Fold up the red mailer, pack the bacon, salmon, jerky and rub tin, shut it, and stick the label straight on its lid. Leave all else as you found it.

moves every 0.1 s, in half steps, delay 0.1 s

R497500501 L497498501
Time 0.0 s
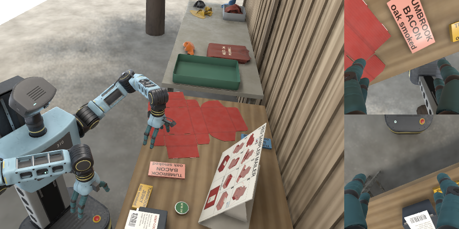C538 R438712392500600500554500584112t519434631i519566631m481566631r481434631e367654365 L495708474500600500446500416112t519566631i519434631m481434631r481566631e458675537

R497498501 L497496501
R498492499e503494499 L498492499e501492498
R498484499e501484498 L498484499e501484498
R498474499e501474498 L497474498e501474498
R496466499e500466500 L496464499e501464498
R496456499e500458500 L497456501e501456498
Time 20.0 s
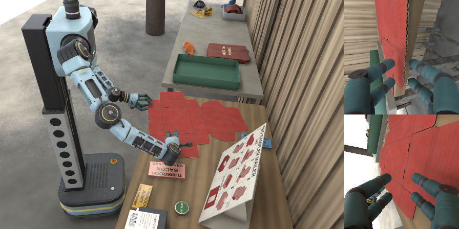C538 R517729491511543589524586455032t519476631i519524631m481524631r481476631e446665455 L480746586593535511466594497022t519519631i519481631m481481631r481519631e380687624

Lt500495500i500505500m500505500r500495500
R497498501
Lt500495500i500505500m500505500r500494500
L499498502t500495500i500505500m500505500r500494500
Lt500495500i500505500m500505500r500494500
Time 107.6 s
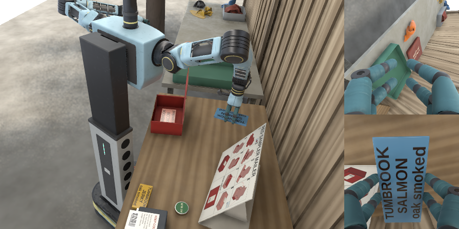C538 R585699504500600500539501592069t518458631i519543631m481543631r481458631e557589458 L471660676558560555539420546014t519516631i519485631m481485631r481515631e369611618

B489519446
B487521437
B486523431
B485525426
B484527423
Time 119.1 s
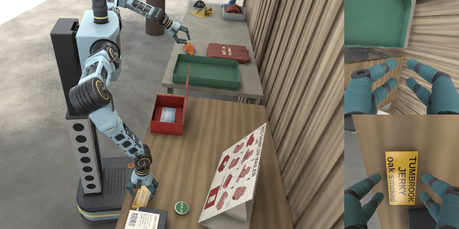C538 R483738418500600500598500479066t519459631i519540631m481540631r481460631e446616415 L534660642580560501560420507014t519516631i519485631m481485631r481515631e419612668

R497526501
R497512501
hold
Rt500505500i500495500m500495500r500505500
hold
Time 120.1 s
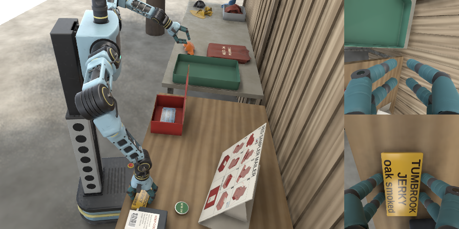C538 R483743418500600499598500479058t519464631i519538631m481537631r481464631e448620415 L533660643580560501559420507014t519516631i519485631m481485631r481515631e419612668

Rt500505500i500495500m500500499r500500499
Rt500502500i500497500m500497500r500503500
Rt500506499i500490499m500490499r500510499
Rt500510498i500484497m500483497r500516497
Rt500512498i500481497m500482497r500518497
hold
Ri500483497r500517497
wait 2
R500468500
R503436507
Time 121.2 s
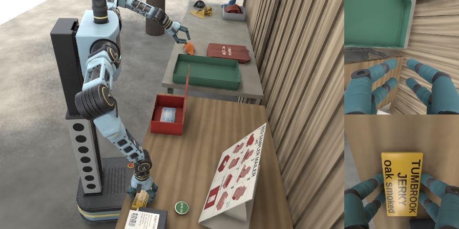C538 R483743418500600499598500479052t519467631i519535631m481535631r481466631e448620415 L534660643580560501559420507014t519516631i519485631m481485631r481515631e419612668

R514424546501498498500
R525436595500496500500
R534448630500494500500
R539454641500494500500
R540454644
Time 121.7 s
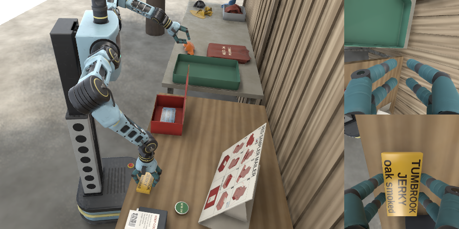C538 R486731430500600499598500481052t519467631i519535631m481535631r481466631e445614415 L533660642580560501559420507014t519516631i519485631m481485631r481515631e419612668

R537456644503496499500
R534454645503496499500
R531452642501494498500
R531450642500494500500
R529448641
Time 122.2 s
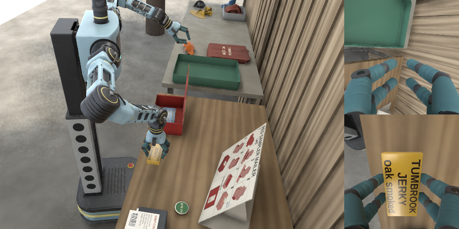C538 R495720464500600499599500484052t519467631i519535631m481535631r481466631e452622416 L534660643580560501560420507014t519516631i519485631m481485631r481515631e419612668

R527448645500496500500e587582536
R524448645501496498500e597578550
R520448645
R518450643502496501500
R514452646502496501500
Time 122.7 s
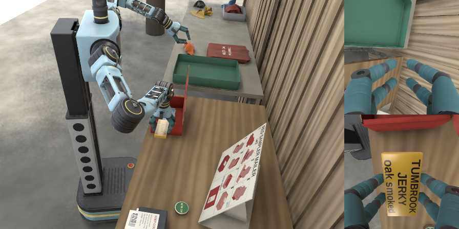C538 R501709495500600499599500487052t519467631i519535631m481535631r481466631e470639424 L534660643580560501560420507014t519516631i519485631m481485631r481515631e419612668

R513458647
R511468650501496498500
R510482652e585542638
R510508648e566536640
R514534643501498498500e547532637
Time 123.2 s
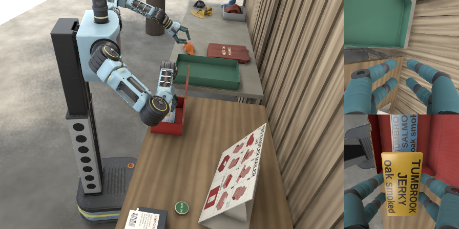C538 R505703527500600499599500489052t519467631i519535631m481535631r481466631e492653449 L534660643580560501560420507014t519516631i519485631m481485631r481515631e419611668

R520566630
R522588612503498499500
R518598573
R511600534504498498500
R504602508
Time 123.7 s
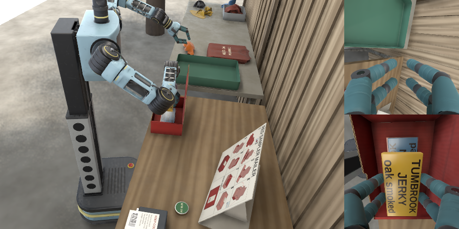C538 R509718551499600498600501490052t519467631i519535631m481535631r481466631e498660475 L534660643580560501560420508014t519516631i519485631m481485631r481515631e419611668

R502598497
R500582493
R499560494t500507499i500487498m500487498r500513498
R499534497t500502500i500496500m500496500r500504500
R498516496t500499500i500501500m500501500r500499500
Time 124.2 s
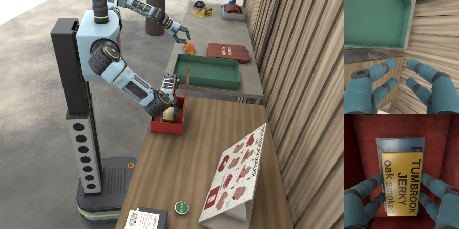C538 R510735551500600499600500491052t519467631i519535631m481535631r481466631e494666478 L534660643580560501560420507014t519516631i519485631m481485631r481515631e419611668

Rt500497500i500503500m500503500r500497500
Rt500495500i500505500m500505500r500495500
Rt500492500i500507500m500507500r500492500
Rt500494500i500504500m500505500r500494500
Rt500497500m500502500
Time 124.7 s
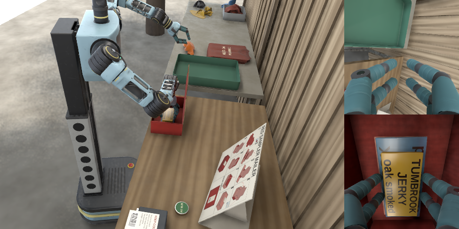C538 R510736551500600500600500491063t519461631i519540631m481540631r481461631e493666478 L534660643580560501559420507014t519516631i519485631m481485631r481515631e419611668

Rr500499500
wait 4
R499498497
R501498496
Re506494499
hold
hold
R497500498
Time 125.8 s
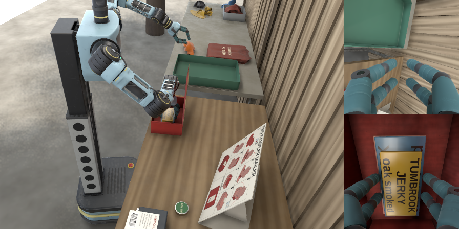C538 R510736551500600500600500491068t519458631i519542631m481542631r481458631e494666478 L534660643580560501559420507014t519516631i519485631m481485631r481515631e419611668

hold
R497478498
R497442498
R498408499
R499390497
R486394478
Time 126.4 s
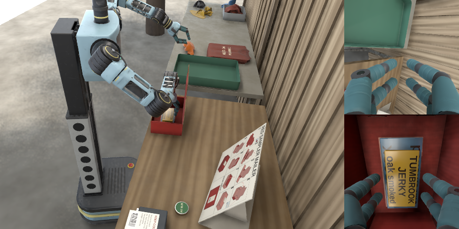C538 R510729551500600500600500491068t519458631i519542631m481542631r481458631e495664476 L534660643580560501559420507014t519516631i519485631m481485631r481515631e419611668

R462410445e508472442
R447430408499502502500e495474409
R446448381
R460460364499502502500
R475472357
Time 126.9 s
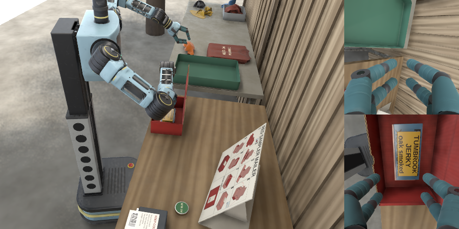C538 R503710539501600501600499490068t519458631i519542631m481542631r481458631e496658462 L534660643580560501559420507014t519516631i519485631m481485631r481515631e419611668

R489480354497502501500
R499488354
R507494352497502501500
R514498352499502502500
R520504351
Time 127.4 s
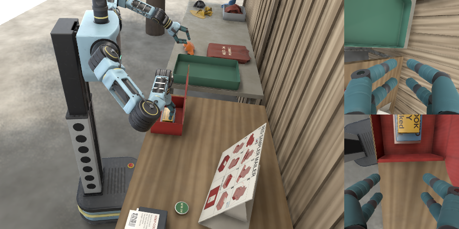C538 R501706508501600500599499489068t519458631i519542631m481542631r481458631e482647434 L534660643580560501559420507014t519516631i519485631m481485631r481515631e419611668

R523506353
R526510356497502501500
R530510358
R532512357498502499500
R532514357
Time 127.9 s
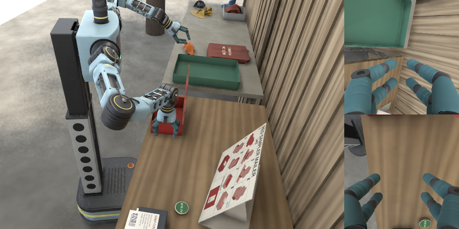C538 R506708477500600500599500488068t519458631i519542631m481542631r481458631e462631419 L534660643580560501559420507014t519516631i519485631m481485631r481515631e419612668

R535516357498502499500
R536518360
R539520359498502499500
R537522361
R537524361
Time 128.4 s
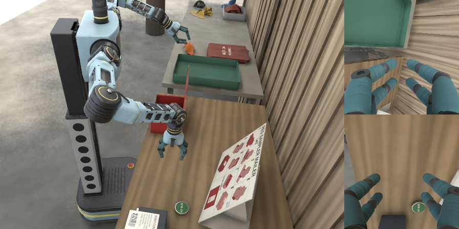C538 R514712447500600500599500487068t519458631i519542631m481542631r481458631e453622416 L534660643580560501559420507014t519516631i519485631m481485631r481515631e419612668

R537524361498502499500
R539524362
R540526365
R531522391
R518514435
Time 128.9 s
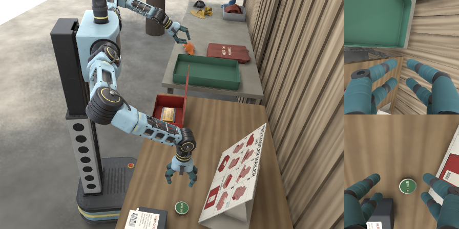C538 R522717417500600500599500486068t519458631i519542631m481542631r481458631e455624416 L534660642580560501559420507014t519516631i519485631m481485631r481515631e419612668

R506506473
hold
hold
hold
hold
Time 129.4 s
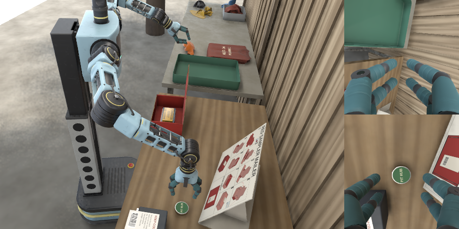C538 R525719408500600500599500486068t519458631i519542631m481542631r481458631e458627417 L534660642580560501559420507014t519516631i519485631m481485631r481515631e419611668

hold
R498498503
hold
R498498503
hold
hold
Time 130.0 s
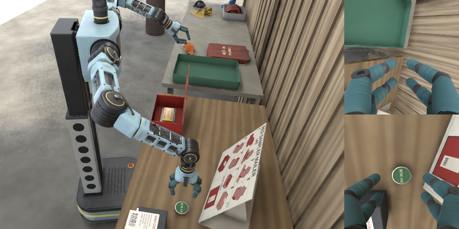C538 R525719409500600499599500486068t519458631i519542631m481542631r481458631e458627417 L534660642580560501559420507014t519516631i519485631m481485631r481515631e419612668

R497530491t500502500i500497500m500497500r500503500
R494560481t500506500i500491500m500491500r500509500
R493580475t500502500i500497500m500497500r500503500
R494582477t500507499i500490499m500491499r500509499e530540516
R496578485t500500501i500502500m500502500r500499500e534540518
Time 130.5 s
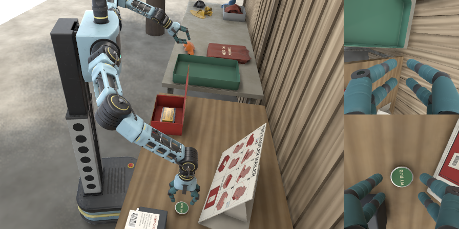C538 R524727407500600500599500486059t519462631i519537631m481537631r481463631e460631418 L534660643580560501559420507014t519516631i519485631m481485631r481515631e419612668

R497570493t500499500m500502500r500498500
R498558499
R497544501t500499500i500502500
R497524501
R497510501
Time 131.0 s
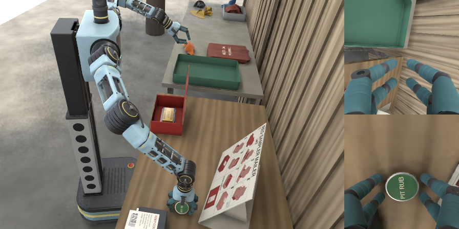C538 R524742405500600500599500486061t519461631i519538631m481538631r481462631e466639422 L534660642580560501560420507014t519516631i519485631m481485631r481515631e419611668

hold
Rt500505500i500495500m500495500r500505500
hold
Rt500505500i500495500m500495500r500505500
Rt500505500i500495500m500495500r500505500
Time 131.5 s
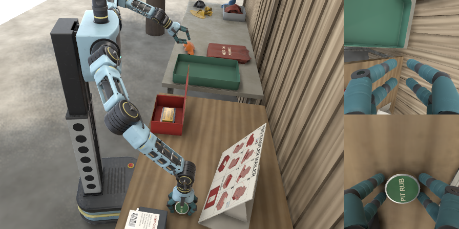C538 R524743405500600500599500486053t519466631i519535631m481534631r481465631e466640422 L534660642580560501559420507014t519516631i519485631m481485631r481515631e419611668

Rt500505500i500495500m500495500r500505500
Rt500505500i500495500m500495500r500505500
Rt500505500i500495500m500495500r500505500
Rt500501500i500499500m500499500r500501500
Rt500504499i500493499m500493499r500507499
Rt500508498i500486497m500486497r500513497
Rt500512497i500482495m500481495r500517495
hold
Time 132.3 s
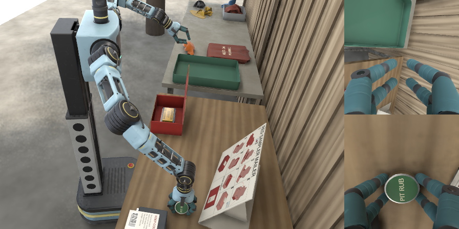C538 R524743405500600500599500486041t519472631i519529631m481529631r481472631e466640422 L534660642580560501560420507014t519516631i519485631m481485631r481515631e419611668

Ri500484496
Rm500483496r500516496
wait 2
R500464500
R501432506
R502418536
R505426574500498500500
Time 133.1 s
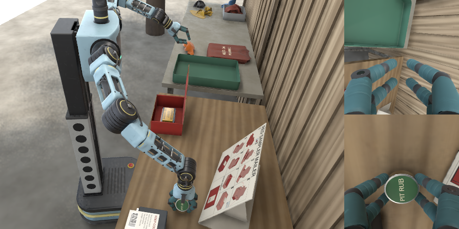C538 R524736405500600499599500486040t519472631i519529631m481529631r481472631e465637421 L534660642580560501560420507014t519516631i519485631m481485631r481515631e419611668

R510446609502496501500
R517460628502494501500
R518470636502494501500
R520472637500494500500
R520472637500494500500
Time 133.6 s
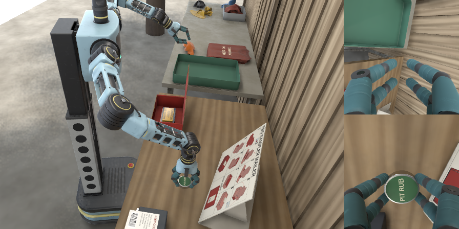C538 R527726429500600499599500489040t519472631i519529631m481529631r481472631e462631419 L534660643580560501560420507014t519516631i519485631m481485631r481515631e419611668

R518472629502494501500
R513480591503496499500
R506488548
hold
hold
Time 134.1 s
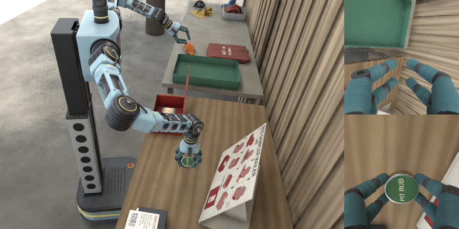C538 R531722449500600500600500492040t519472631i519529631m481529631r481472631e467635421 L534660643580560501560420507014t519516631i519485631m481485631r481515631e419611668

hold
R498500499
hold
B499501499
B493506492
B483516479
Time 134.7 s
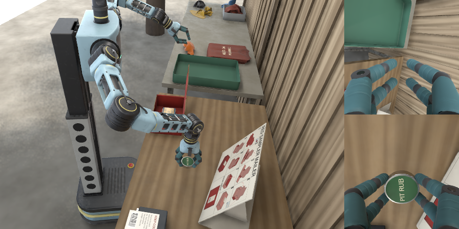C538 R531722449500600500600500492040t519472631i519529631m481529631r481472631e467635421 L534660643580560501560420507014t519516631i519485631m481485631r481515631e419611668

B472526465
B464534456
B461537453
B464535455
B470529463
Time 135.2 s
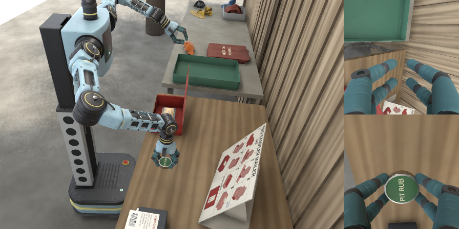C538 R501722448500600500598500479040t519472631i519529631m481529631r481472631e435634428 L529659639580559491560420500014t519516631i519485631m481485631r481515631e419610679

B480519475
hold
hold
hold
hold
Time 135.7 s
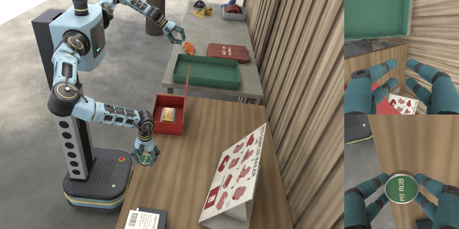C538 R484722450500600500596500472040t519472631i519529631m481529631r481472631e417635435 L527660638579560485560420495014t519516631i519485631m481485631r481515631e421612687

hold
hold
hold
hold
hold
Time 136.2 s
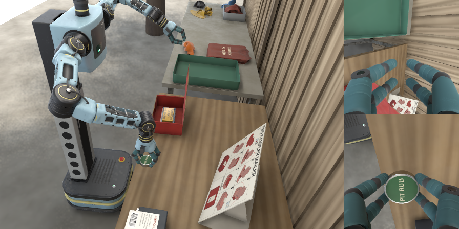C538 R485722449500600500596500472040t519472631i519529631m481529631r481472631e417635435 L527660638579560485560420495014t519516631i519485631m481485631r481515631e420611686

hold
hold
hold
R507492546500498500500
R517488592500496500500
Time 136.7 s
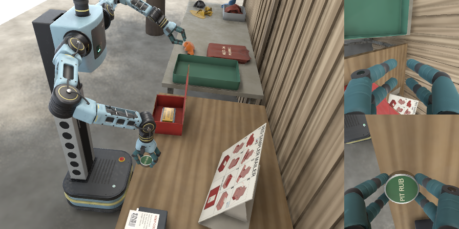C538 R485722449500600500596500472040t519472631i519529631m481529631r481472631e417635435 L527660638579560485560420495014t519516631i519485631m481485631r481515631e420611686

R527482627500494500500
R529480639500492500500
R527480640500492500500
R526480639500492500500
R527478637501492498500e573532543
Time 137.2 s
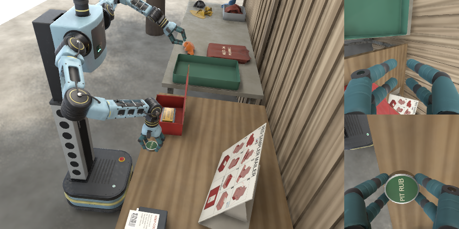C538 R489719470500600500597500476040t519472631i519529631m481529631r481472631e426641438 L527660638579560485560420495014t519516631i519485631m481485631r481515631e420611686

R527478637501492498500
R527478637501492498500t499510498i501484496m501483495r501516496
R527478637500494500500
R528476636500494500500
R528476636502492501500
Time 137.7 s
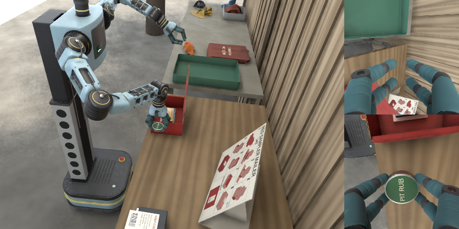C538 R496715502500600499598500482040t519472631i519529631m481529631r481472631e442648450 L527660638579560485560420495014t519516631i519485631m481485631r481515631e420611686

R528476636503492499500
R528478636501492498500
R531480635501492498500e567502607
R530488632501492498500
R533516622501492498500
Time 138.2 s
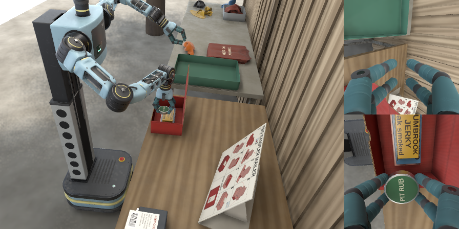C538 R503711529500600500599500486040t519472631i519529631m481529631r481472631e458652470 L527660638579560485560420495014t519516631i519485631m481485631r481515631e420611686

R532546602501494498500
R521570565501496498500i501484496m501483496r501516496
R511578530i501484496m501483496r501516496
R504578505i501484496m501483496r501516496
R501574496i501484496m501483496r501516496
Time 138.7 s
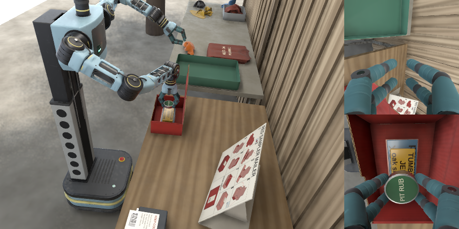C538 R509719551499600499600501491040t519472631i519529631m481529631r481472631e464655491 L527660638579560485560420495014t519516631i519485631m481485631r481515631e420611686

R499562494i501484496m501483496r501516496
R498546496t500507498i501488497m501487497r501512497
R499526497t500502499i500496499m500496499r500504499
Rt500499500i500501500m500501500r500499500
Rt500497500i500503500m500503500r500497500
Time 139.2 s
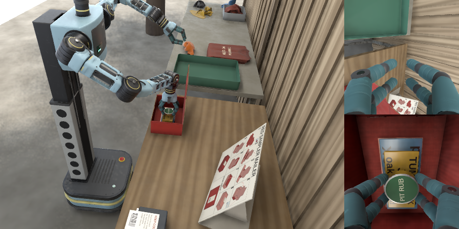C538 R510732551500600500600500491041t519471630i519529631m481529631r481471631e462659494 L527660638579560485560420495014t519516631i519485631m481485631r481515631e420611686

Rt500495500i500505500m500505500r500495500
Rt500492500i500507500m500507500r500492500
Rt500494500m500505500r500494500
Ri500503500
Rr500499500
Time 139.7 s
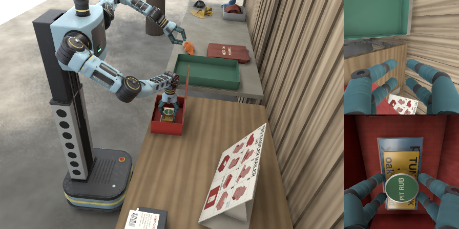C538 R510732551500600500600500491056t519464631i519536631m481536631r481464631e462659494 L527660638579560485560420495014t519516631i519485631m481485631r481515631e420611686

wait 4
R497498498
hold
hold
R498498496
hold
hold
hold
R497470498 L507514454494496520500
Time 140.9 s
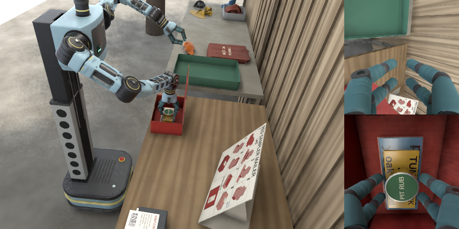C538 R510732551500600500600500491058t519463631i519536631m481537631r481463631e462659494 L527660638579560485560420495014t519516631i519485631m481485631r481515631e420611686

R497440498e511476484 L518528410487494540500
R498416499e516468480 L521540374480494557500e645690452
R501412498500496500500t500506500i500494500m500494500r500506500e518466481 L521542359480494561500t500502500i500498500m500498500r500502500e657668416
R493422495497476498500t500512500i500488500m500488500r500512500e515468481 L518542354481494562500
R487432494495454494500t500512500i500488500m500488500r500512500 L515544355481496562500t500505500i500494500m500494500r500506500
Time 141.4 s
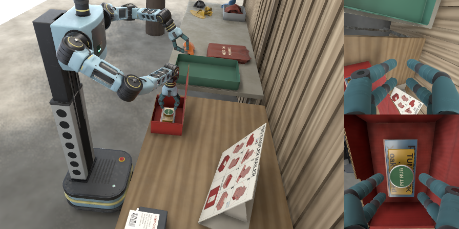C538 R510719551501600500600499492052t519466631i519534631m481534631r481466631e464655490 L531667619557580480582443506016t519516631i519484631m481484631r481516631e440637681

R484440489491438492500t500511500i500489500m500489500r500511500 L516558368483496561500i500495500m500495500
R484442489491432492500t500503500i500495499m500495499r500505499 L518570389483494556500
R486444485491432492500t500503500i500496500m500496500r500504500 L514558427489496541500r500501500
R487444484491432492500t500502500i500496499m500495499r500505499
R488444479491432492500t500507498i500490497m500490497r500510497
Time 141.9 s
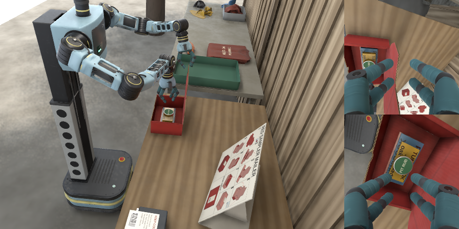C538 R508706549508600496593494537029t519477631i519522631m481522631r481478631e465649484 L535680595522593471597481514026t519521631i519479631m481479631r481521631e464650657

R489444478491430492500t500501500i500498500m500498500r500502500
R491444474490430490500t500504499i500493498m500493498r500507498
R494446469490432490500t500498501i500504502m500504502r500496502e498460460
R497446466491432492500e495458455
R499448463491432492500i500505502
